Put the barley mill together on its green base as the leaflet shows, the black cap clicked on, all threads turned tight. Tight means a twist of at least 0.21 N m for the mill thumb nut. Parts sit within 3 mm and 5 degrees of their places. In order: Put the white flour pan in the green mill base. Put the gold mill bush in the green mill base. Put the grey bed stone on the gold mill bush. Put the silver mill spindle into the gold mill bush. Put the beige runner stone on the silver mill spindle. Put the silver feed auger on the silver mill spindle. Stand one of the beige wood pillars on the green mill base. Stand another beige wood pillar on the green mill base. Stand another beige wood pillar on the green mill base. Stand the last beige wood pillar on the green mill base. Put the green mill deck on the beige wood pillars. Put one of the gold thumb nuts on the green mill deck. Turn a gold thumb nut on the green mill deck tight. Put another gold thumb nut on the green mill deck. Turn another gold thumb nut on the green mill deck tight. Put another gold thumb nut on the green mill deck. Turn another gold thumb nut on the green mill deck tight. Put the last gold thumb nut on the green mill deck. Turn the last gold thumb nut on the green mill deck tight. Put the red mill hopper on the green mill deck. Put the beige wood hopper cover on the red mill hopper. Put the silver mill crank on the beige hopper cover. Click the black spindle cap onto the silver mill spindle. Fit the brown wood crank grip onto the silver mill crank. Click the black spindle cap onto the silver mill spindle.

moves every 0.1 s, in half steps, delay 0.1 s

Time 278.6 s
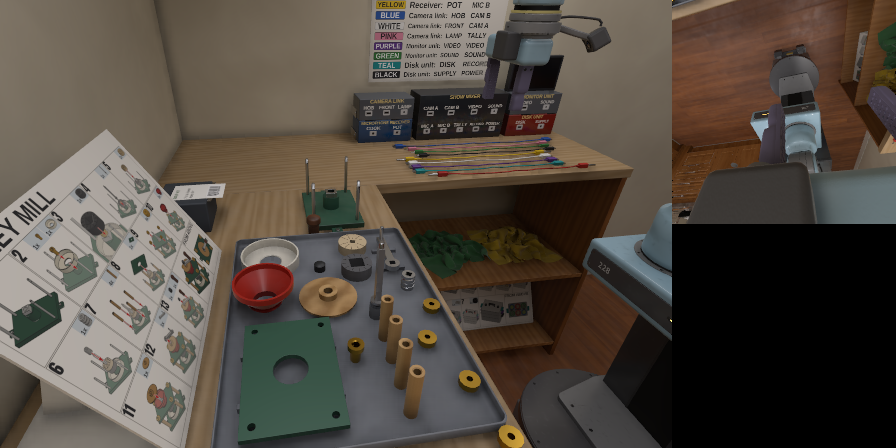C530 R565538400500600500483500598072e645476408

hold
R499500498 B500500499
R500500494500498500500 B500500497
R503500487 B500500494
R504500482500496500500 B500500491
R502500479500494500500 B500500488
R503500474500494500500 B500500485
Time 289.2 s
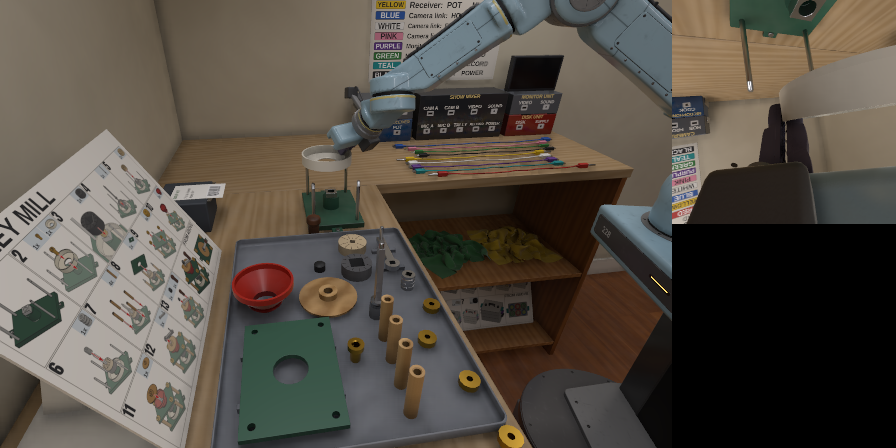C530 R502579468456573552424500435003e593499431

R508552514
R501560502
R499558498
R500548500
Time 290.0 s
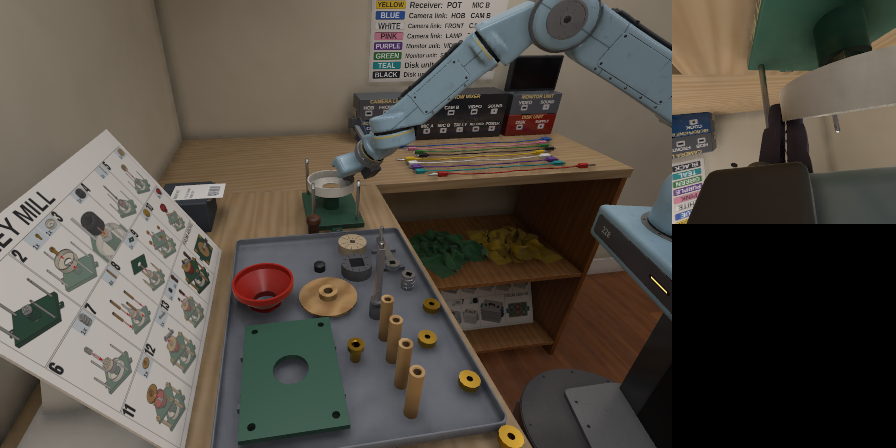C530 R504596471457573552423500436003e587507431

hold
R500504500
R500510500
R500514500
R500516500
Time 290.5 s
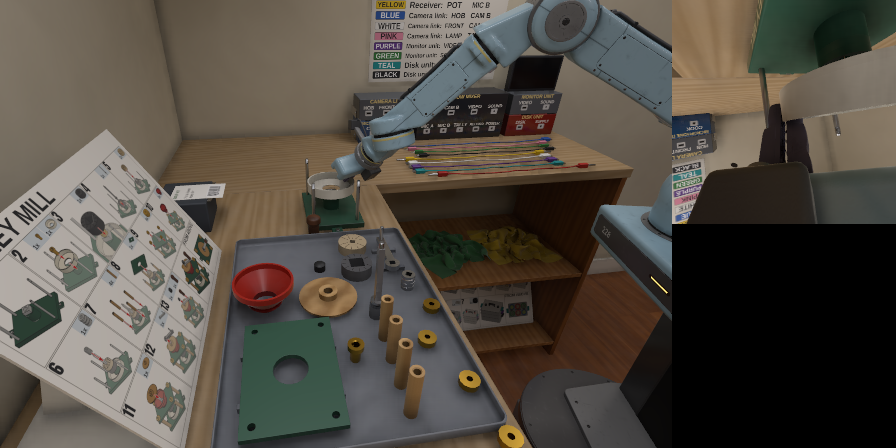C530 R504598471457573552423500436003e587508430

R500516500500496500500
R498516501500492500500
R497512504500492500500
R497508504498492501500
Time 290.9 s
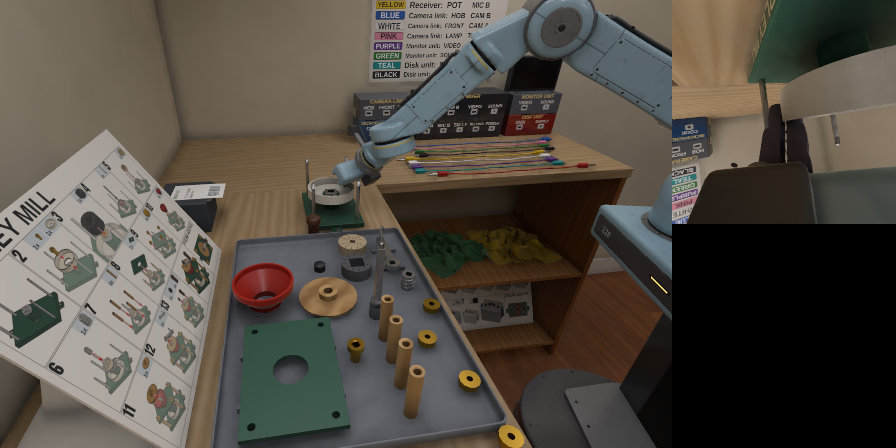C530 R504601471455573551425501434003e586510430

R497506504498490501500
R497504504500492500500
R498504501
R500500500500498500500
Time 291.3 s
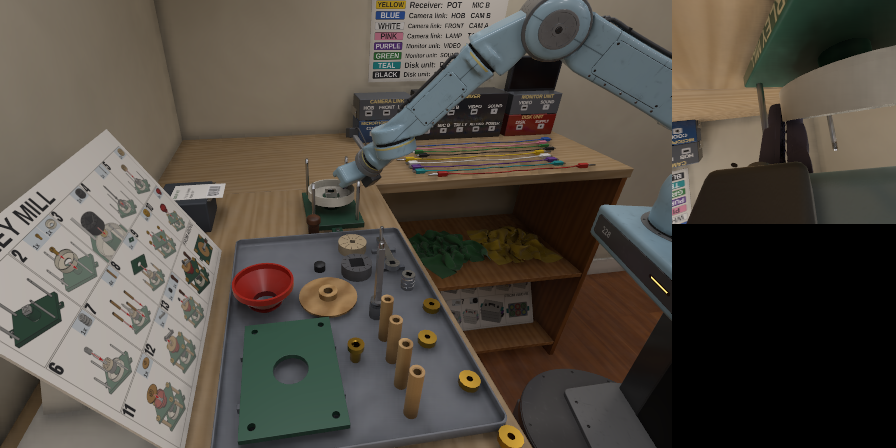C530 R503603472452574548430500429003e586511431

hold
hold
R498508501
R498518501
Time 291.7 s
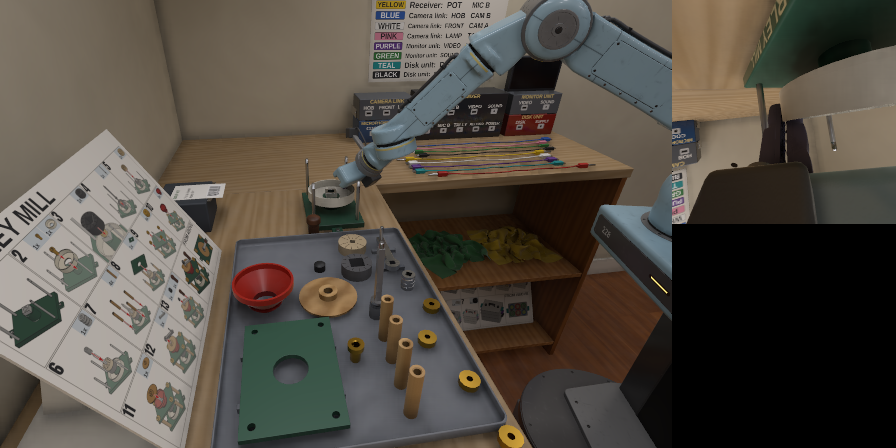C530 R503603472452574547430500429003e586511431

R500524500e491516496
R502524499e491516496
R500520500e493514495
R500514500e494510497
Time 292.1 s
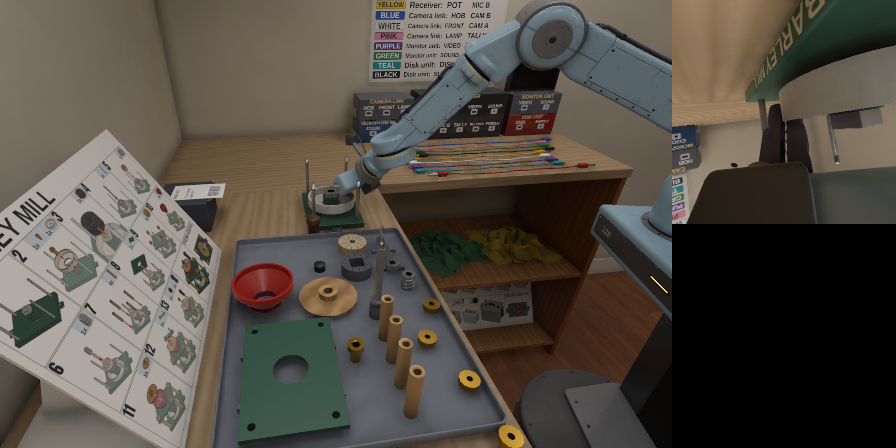C530 R503608472452574547430500429003e584514430

R500506500e496506500
Re499502498
hold
hold
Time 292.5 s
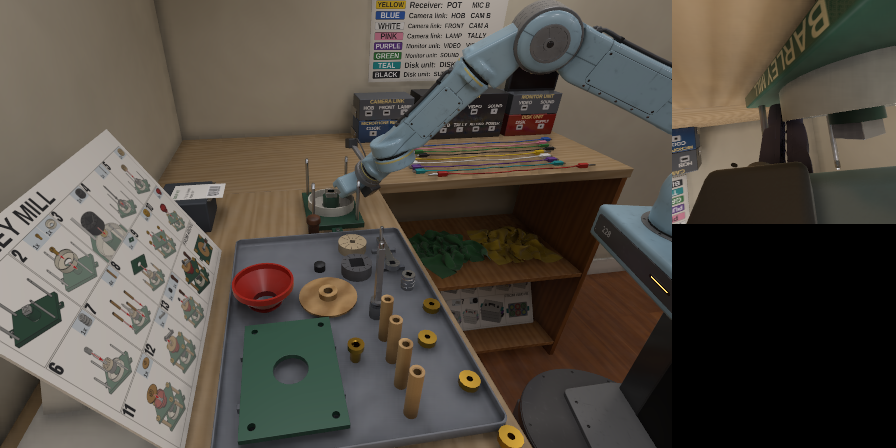C530 R503609472452574547430500429003e583515430

R500502500500500500510
R500502500500500500507
hold
hold
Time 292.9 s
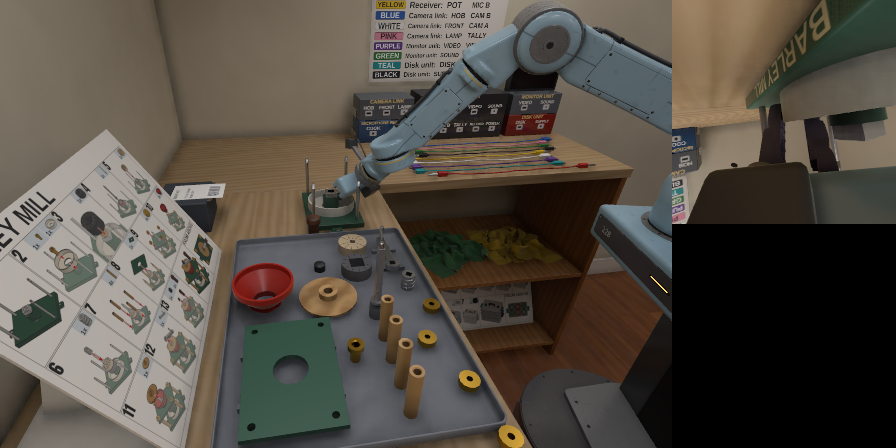C530 R503609472452574548430500429014e583515430

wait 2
R503494501
R504488503
R501478502
R500468500
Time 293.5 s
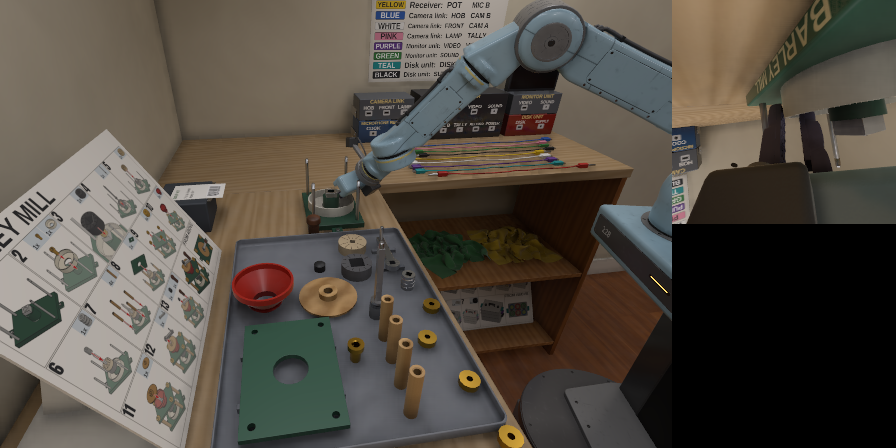C530 R503608472452574547430500429013e584514430

R501444497
R502422495
R501412477
R501416456500500500525
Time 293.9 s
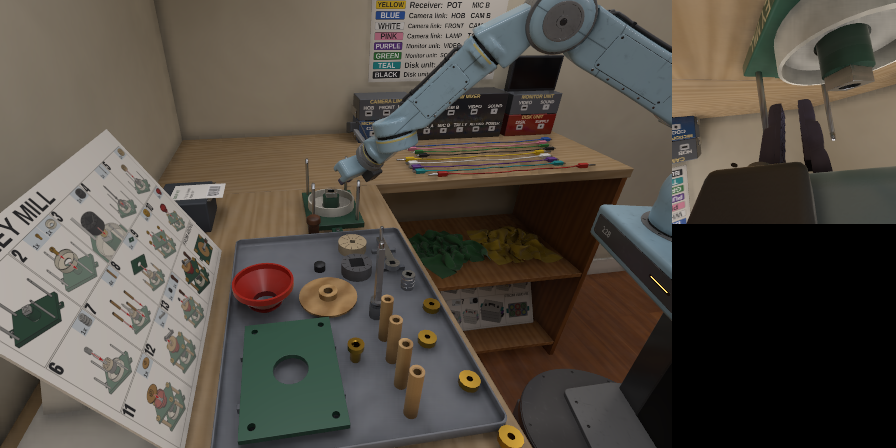C530 R503597472452573548430500429013e588506432

R502434426494494494500
R504456404490490490500
R503474386489490488500
R503486377491490487500
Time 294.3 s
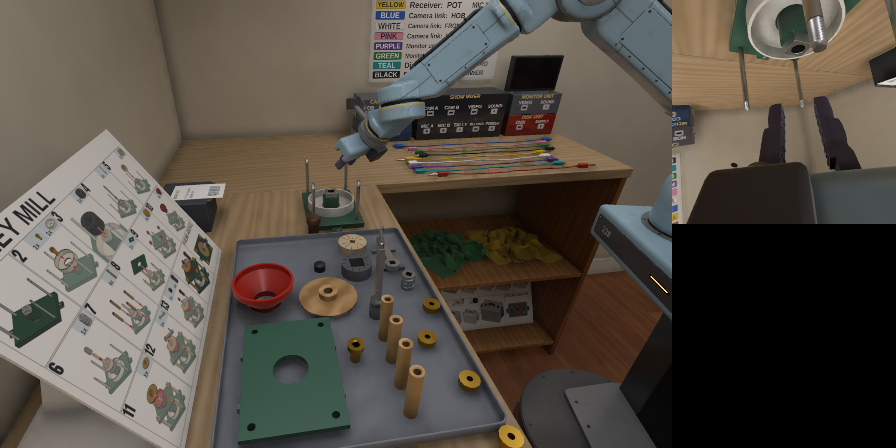C530 R504582457453577543433500426033e595496430

R504492375490490487500
R505490376491490489500
R504490372491488489500
R503490373490490487500
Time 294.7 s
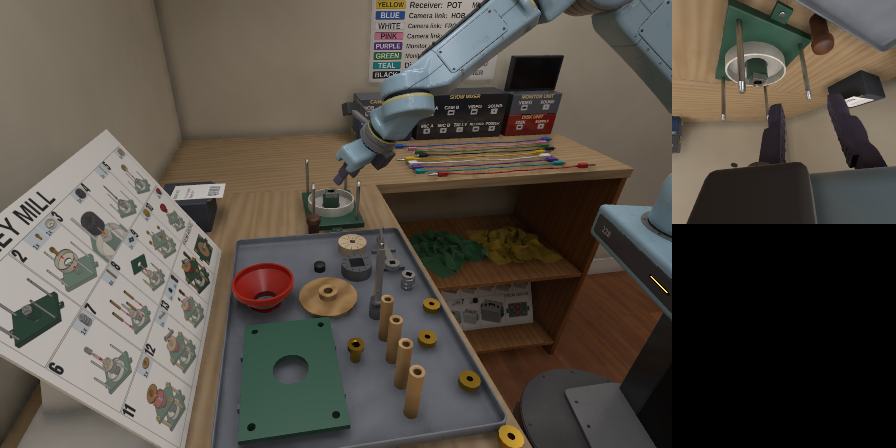C530 R505579430457584534439501421038e596494423

R504490375491490487500
R505492374491490489500
R505490374491490489500
R505490376491490487500
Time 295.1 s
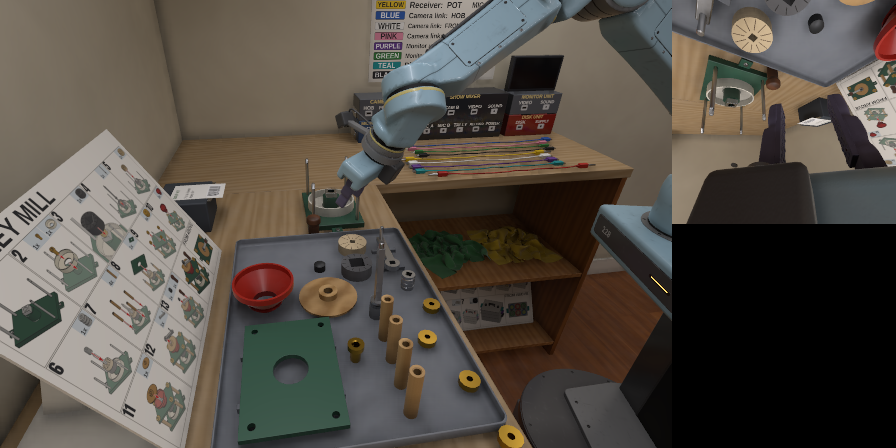C530 R506577403462589525446500416038e594495414

R504490375492490486500
R506492375493490488500
R506496375492488486500
R506500382491488484500
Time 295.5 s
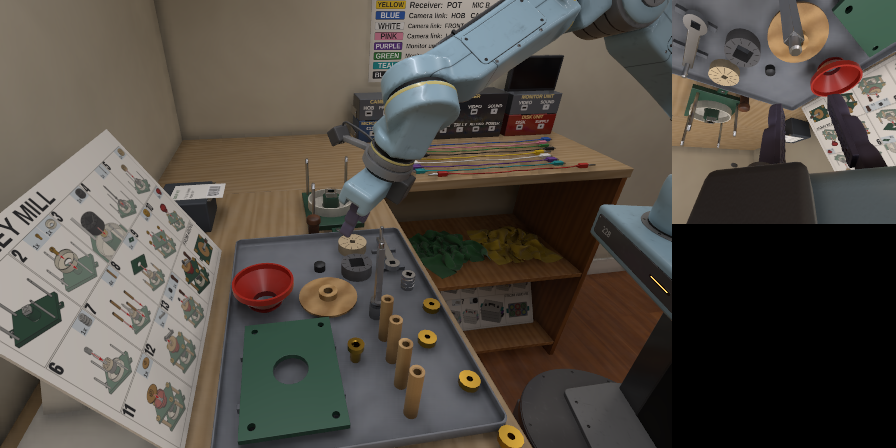C530 R507575376470594517452500412038e592501402

R504518404493490488500
R503540427496494493500
R501560449
R500572470
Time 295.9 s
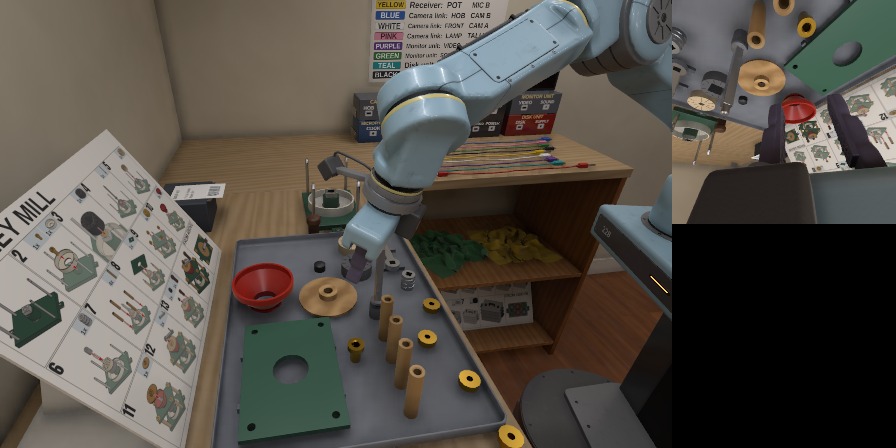C530 R509579354477597511459500409038e588512391

R499576487e482540496
R500578496
R498560501
R500540500
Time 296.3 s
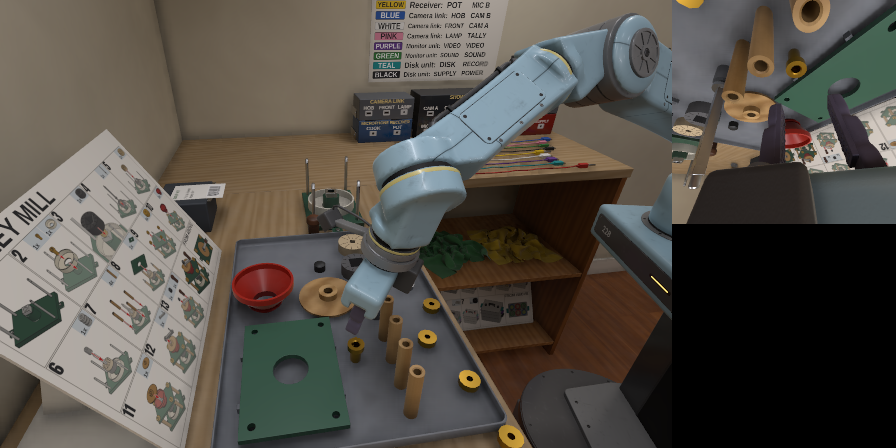C530 R509595350478597511459500409038e584521388

R500518500
hold
hold
hold
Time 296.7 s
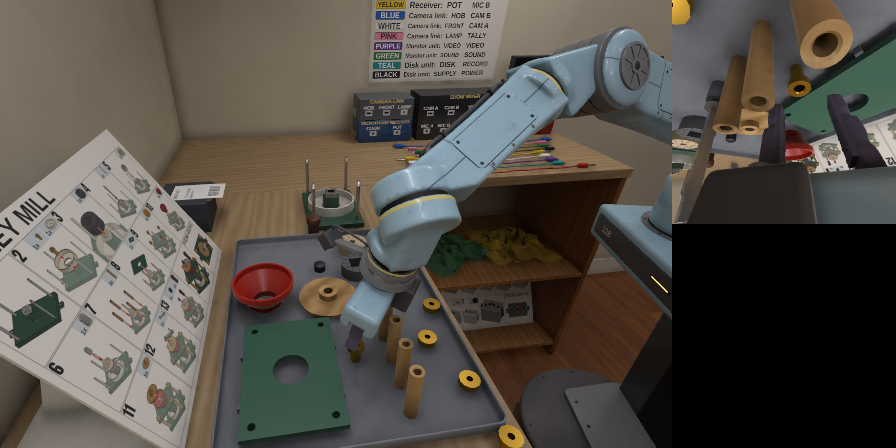C530 R509600350477597511459500409038e583524388

R498510501
R497520502
R494526501
R493526499
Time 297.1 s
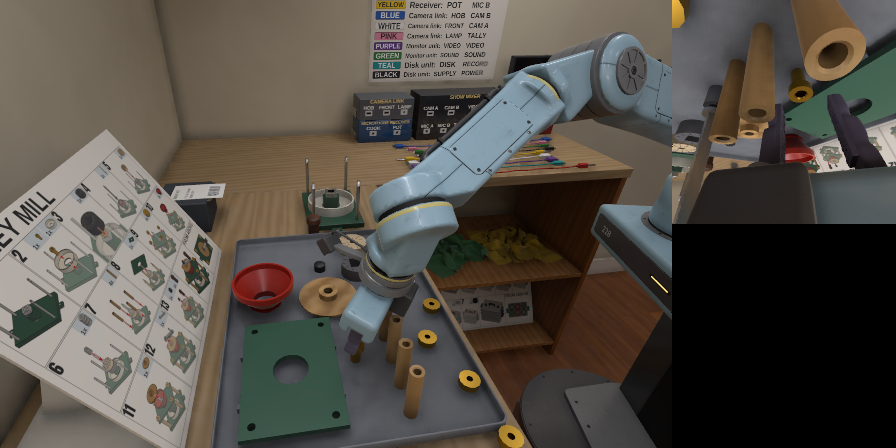C530 R508603350477597511459500409038e583525388

R494522497
R494516497
hold
hold
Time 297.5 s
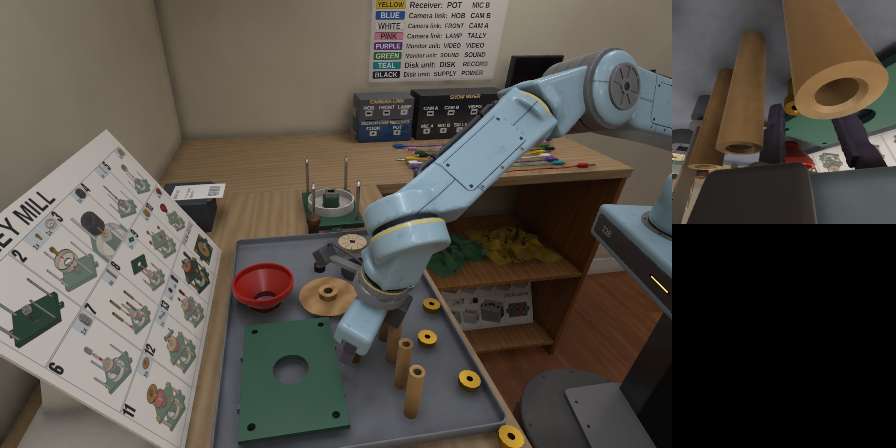C530 R507607350477597510459500409038e582529387

R500500500
R500500500500500500483
hold
hold
hold
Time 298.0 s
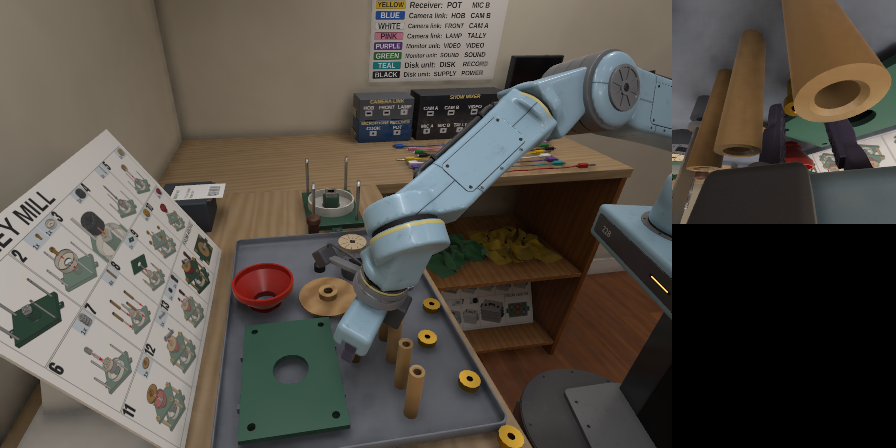C530 R507607350477597510459500409026e582530387

hold
hold
R500500500500500500497
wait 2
R500488500
R501474502
R499452507
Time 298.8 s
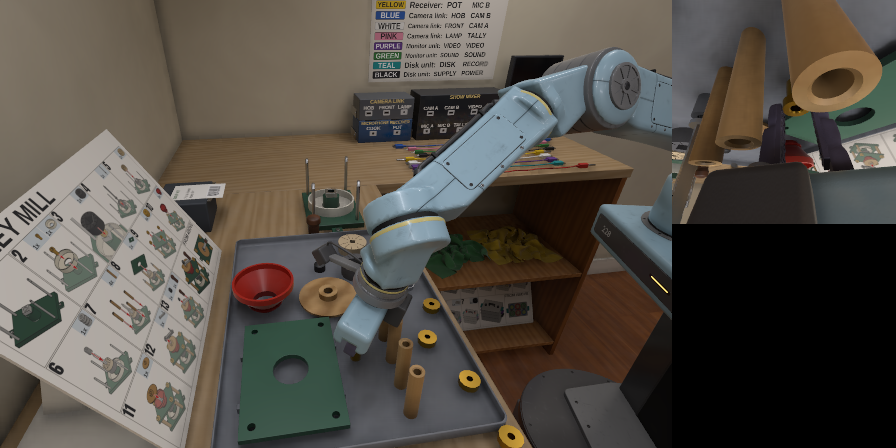C530 R507606350477597510459500409023e582529387

R499436514
R498434529
R496442546
R493458566499504498500
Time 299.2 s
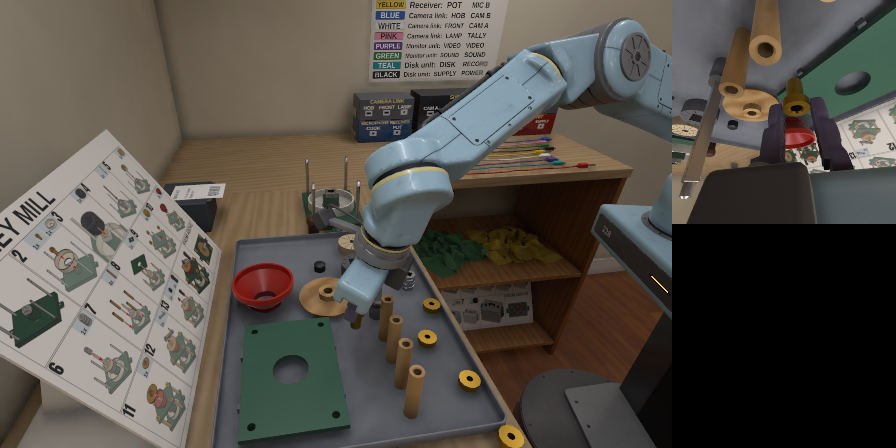C530 R506593354477597510459500409023e584521390

R492472584500510500500
R491488599500512500500
R489496609500512500500
R490500618500512500500
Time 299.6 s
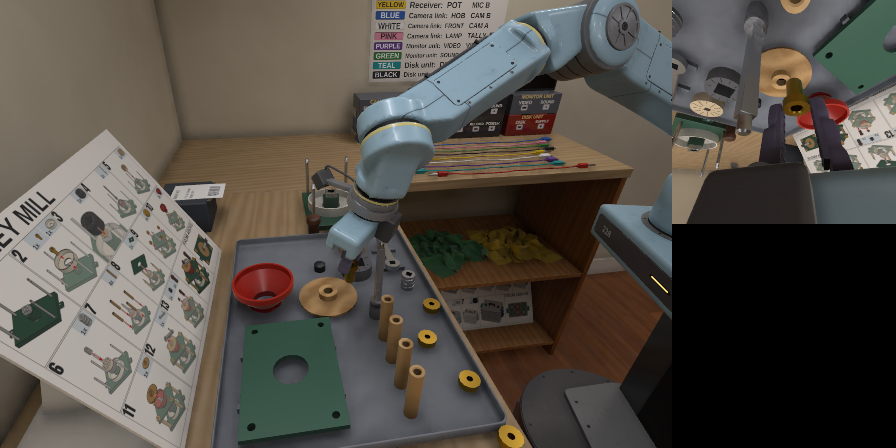C530 R505588371478597512454500411023e585513401

R489500620502512499500
R490500618502510499500
R490500613500510500500
R489498616500510500500
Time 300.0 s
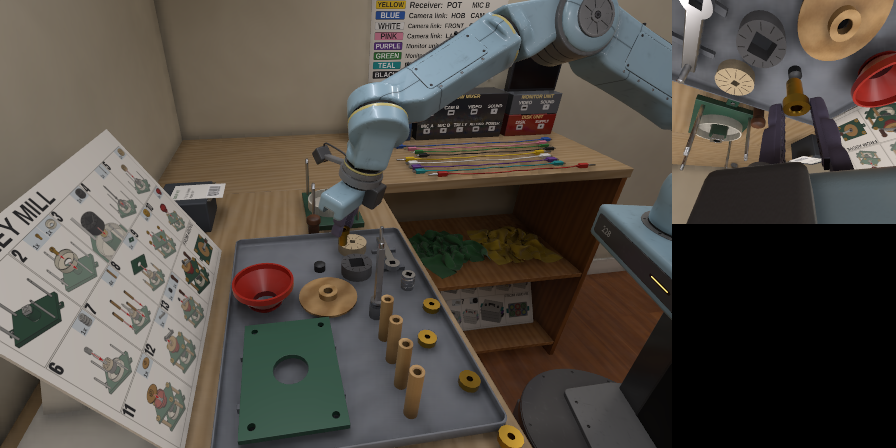C530 R502588399479597514446501416023e585510415

R490498618500510500500
R491500615500510500500
R490500618501510502500
R489500616501510502500
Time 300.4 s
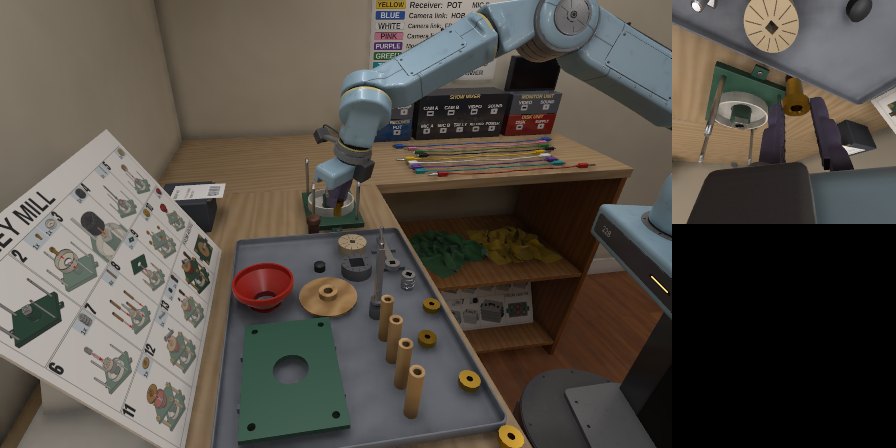C530 R500588424480597516439500421023e585511428

R490500618500512500500
R490500615500510500500
R490500613500510500500
R490504597500510500500
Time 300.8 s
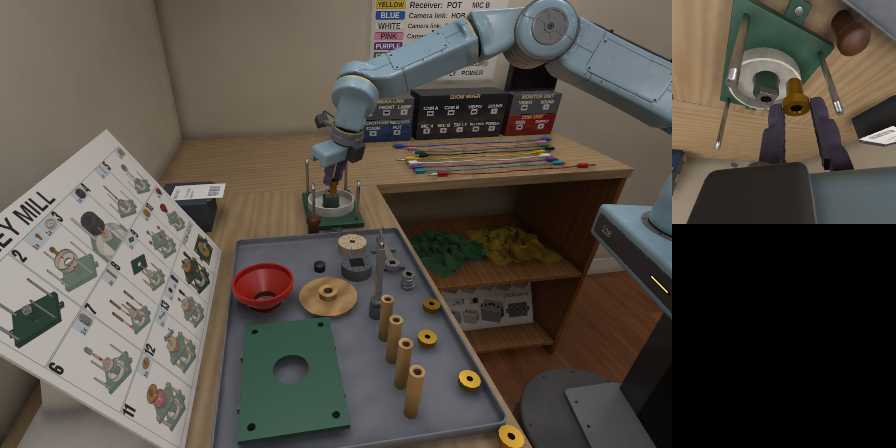C530 R497588450481597517433500426023e585515440

R492510576
R496518543501504502500
R500522516
R498514501
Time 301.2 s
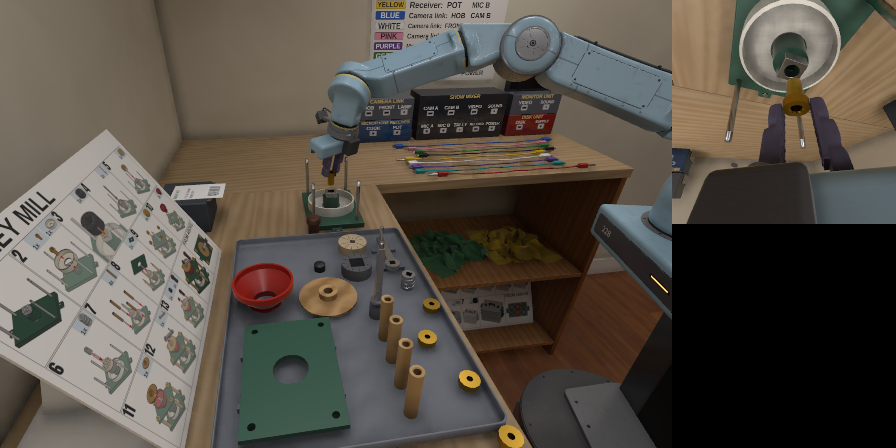C530 R496590463482597518430500429023e584522447

hold
R500500500
hold
hold
R500504500501500497500
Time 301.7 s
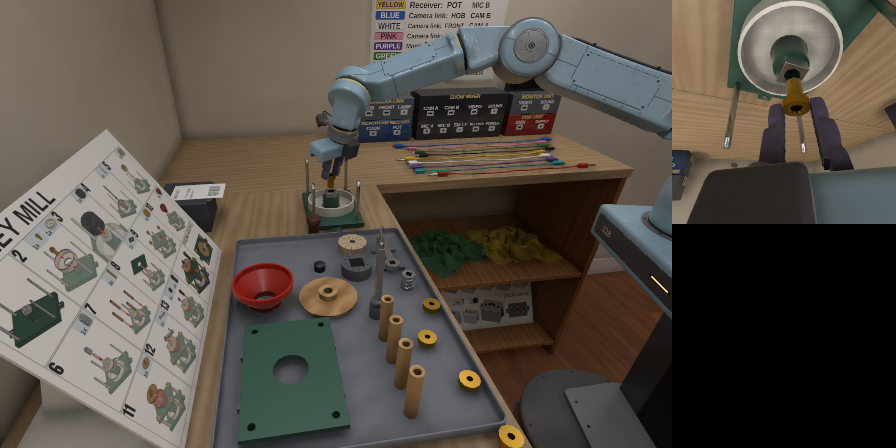C530 R496592463481597518430500429023e584523447

R502508499
R501512497499502498500
R502510499500504500500
R500508500500506500500
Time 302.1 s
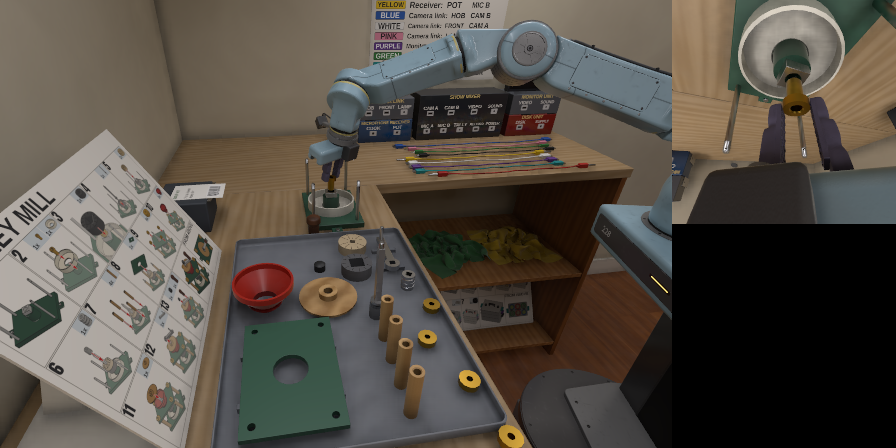C530 R496593463483597518429501429023e583524446

R499506498500508500500
R499504498500508500500
R501500497500506500500
R502500499500506500500
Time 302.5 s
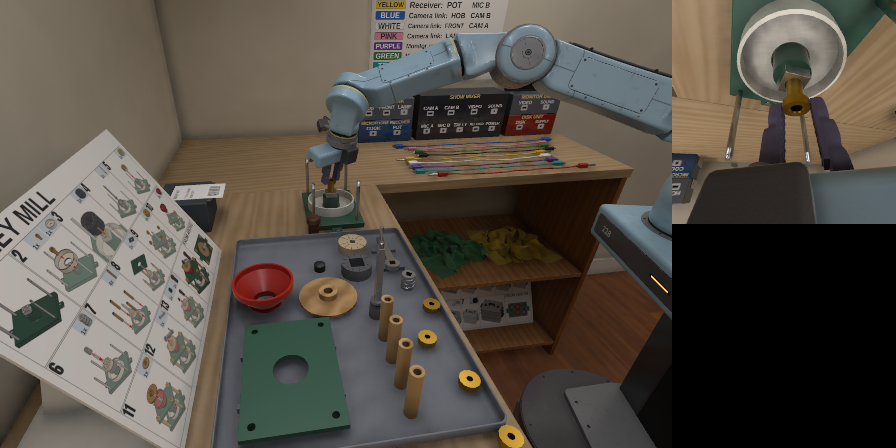C530 R496595463484597519426501433023e583525445

R503500501500506500500
R501500502500506500500
R501498502500506500500
R498500501500506500500
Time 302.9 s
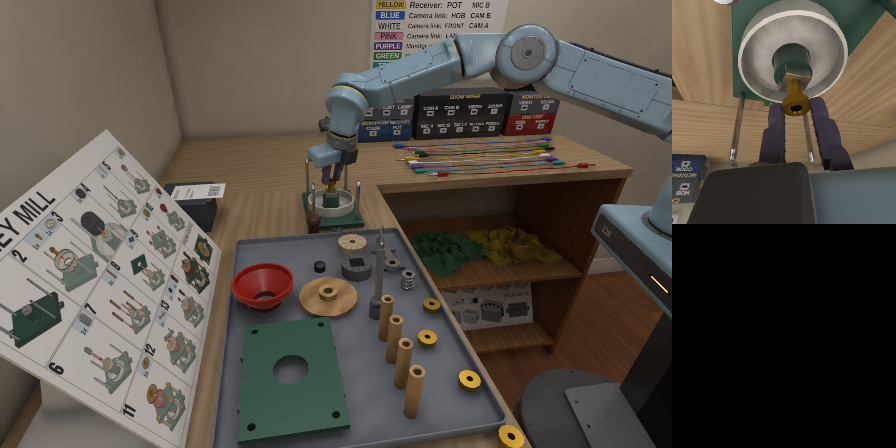C530 R496595463485597520423501436023e582525445

R497500499500508500500
R500502500500508500500
R502506499500506500500
hold
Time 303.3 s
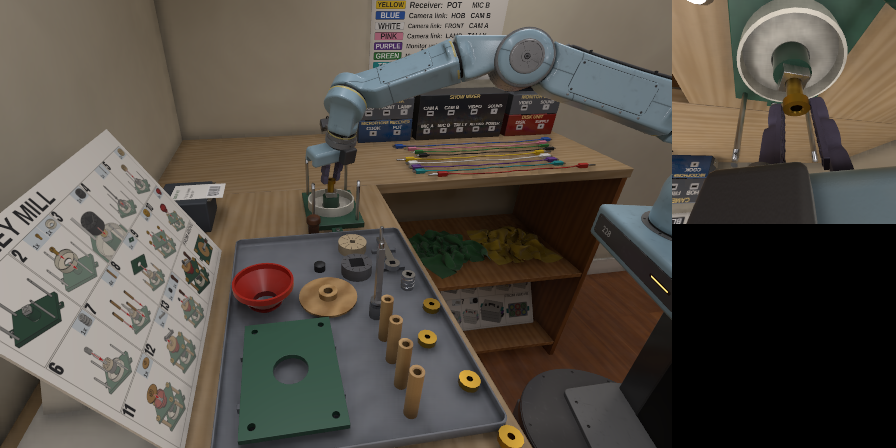C530 R496595463486597521419501441023e582526444

hold
hold
R500506500
R500512500501500502500
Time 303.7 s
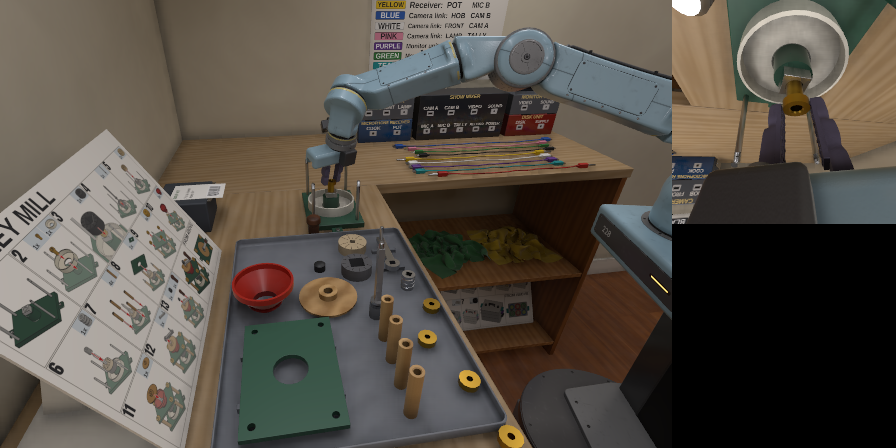C530 R496596463486597521419501442023e582526444

R500518500e500506509
R500516500
R500516500
R500510500
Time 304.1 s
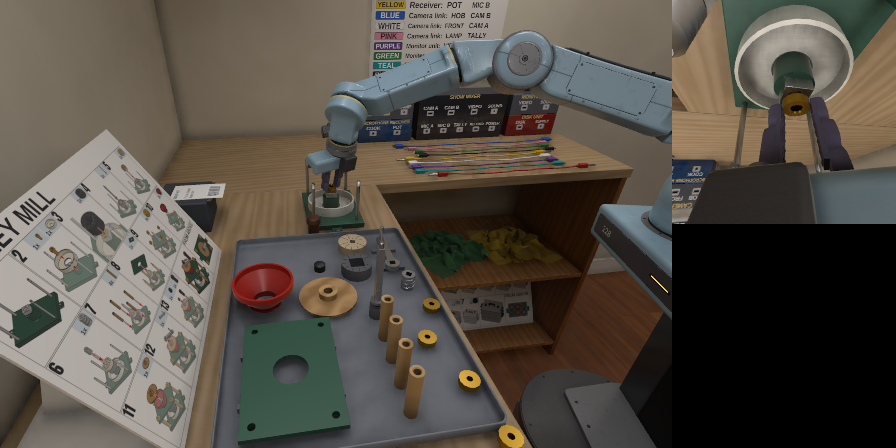C530 R496599463486597521419501442023e582528445

R500506500
hold
hold
R500502500500500500510
hold
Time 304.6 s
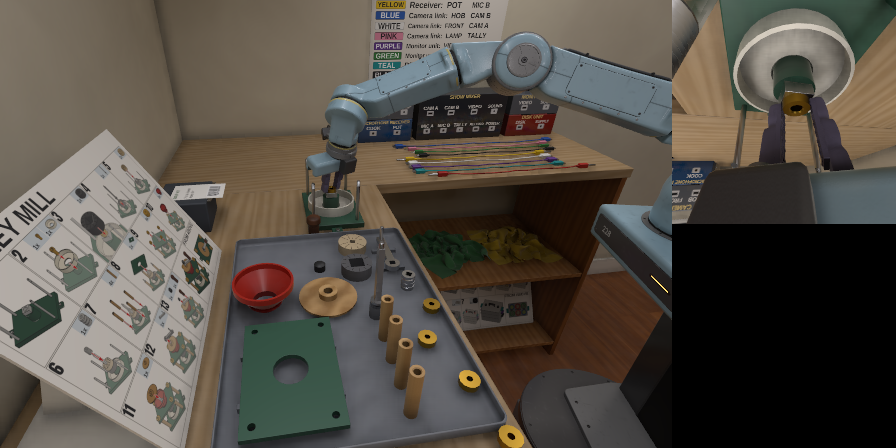C530 R496600463486597521419501442023e581528445

hold
hold
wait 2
R501494502
R504488503
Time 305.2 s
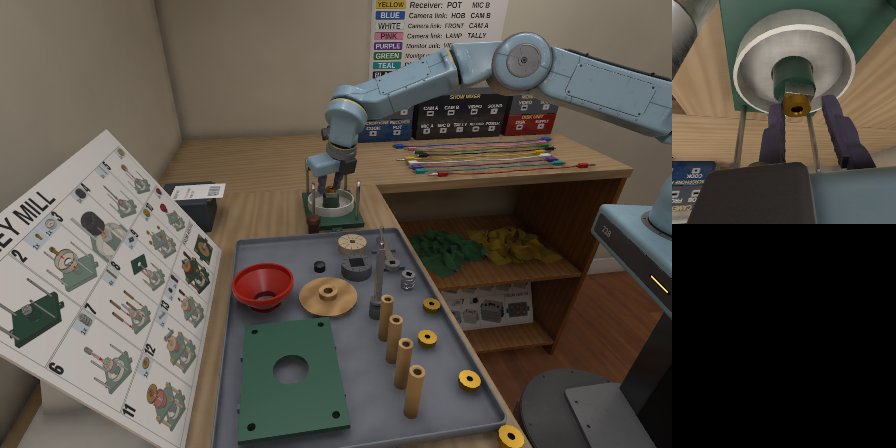C530 R496600463486597521419501442033e581528445

R504480503
R502468499
R502446492
R506428478500502500536
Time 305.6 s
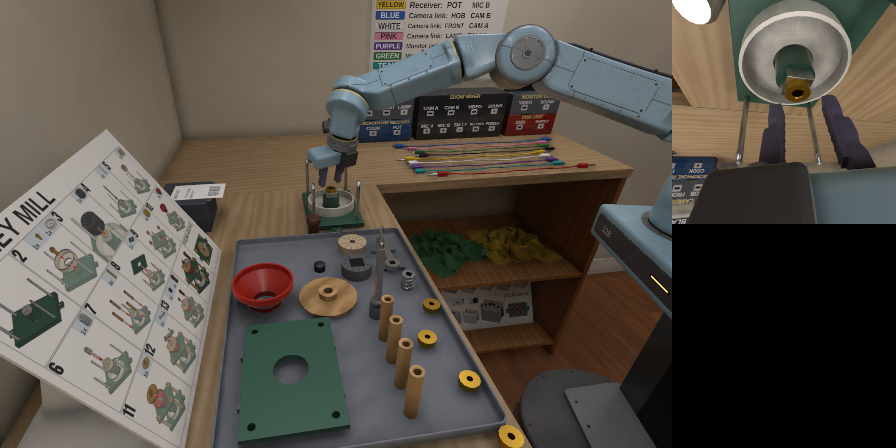C530 R497596463486597521419501442033e582525445

R514432451496506497500
R522452424493512495500
R530482401489518492500
R536504388486520492500
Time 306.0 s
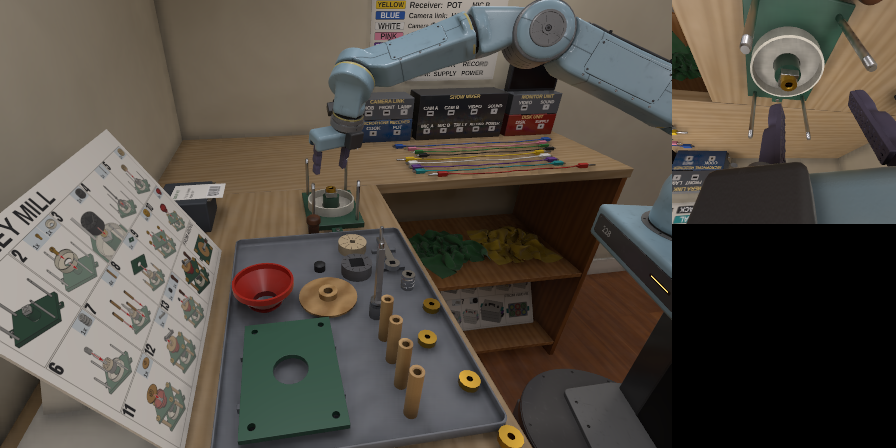C530 R500582451489598519415500447063e585515440

R537518381484520493500
R537520381487520493500
R537520381487518493500
R535520385485518494500
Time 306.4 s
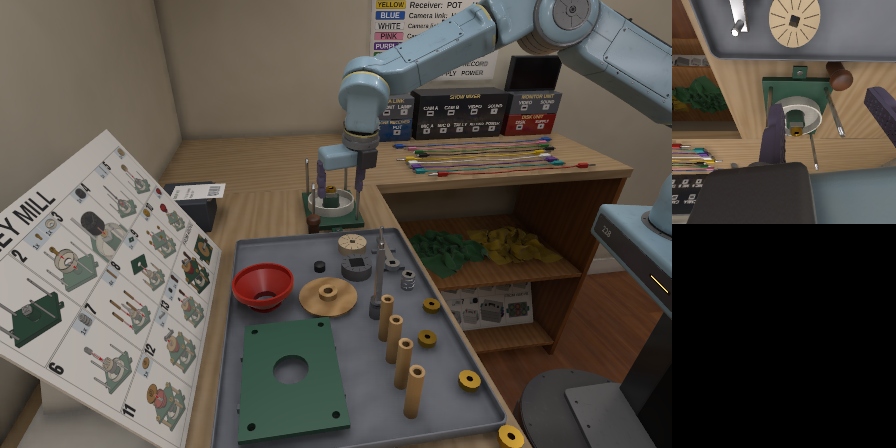C530 R509586425496599510408501460069e587509432

R530526397486520496500
R528534409486518496500
R520550434492510498500
R512560459
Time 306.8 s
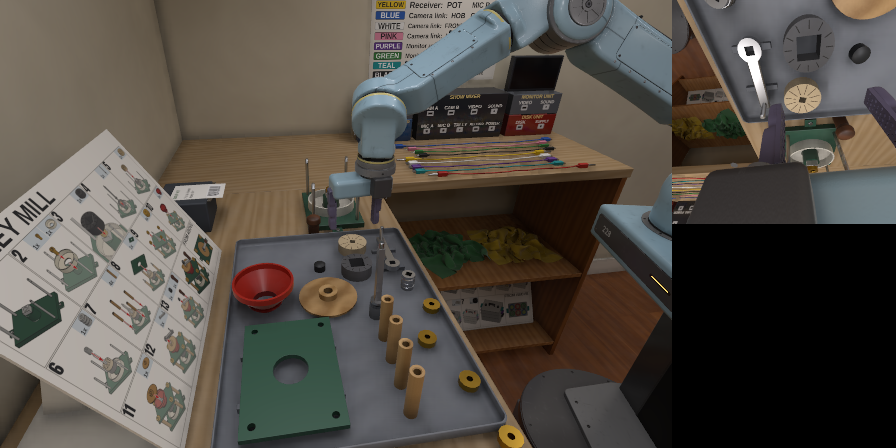C530 R515592404500600501404500473069e587507424

R506554478
R503538494
R500518500
R500506500
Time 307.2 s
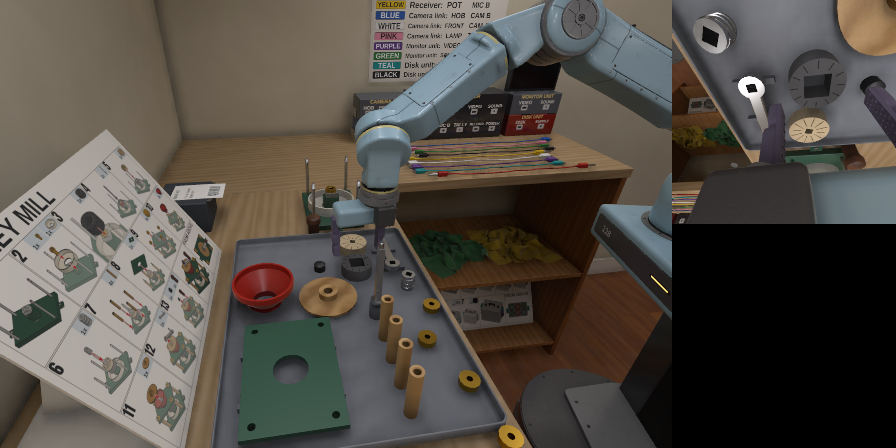C530 R516602400500600500404500473069e584511422

hold
R500500500
R500502500
R499510498
R497522499
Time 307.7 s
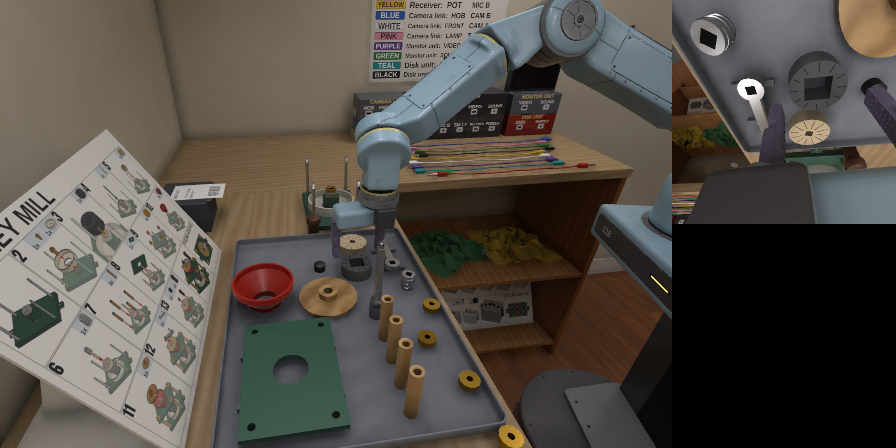C530 R516603400500600500404500473069e584512422

R496532500
R496538500
R496530497
R496520497
